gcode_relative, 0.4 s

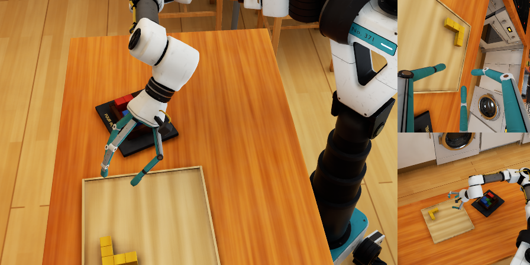R 626 -258 125, 65 -6 -76, 50 -72 48, 61, tips 0 -56 200, 23 14 199, -25 14 200. Base. Camera 982 382 1050, -46 -47 -75, -72 70 0

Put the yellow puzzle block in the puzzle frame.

G91 G1 X41.2 Y42.7 Z-20.9 A3.5 B19.8 C-2.0 S61.1
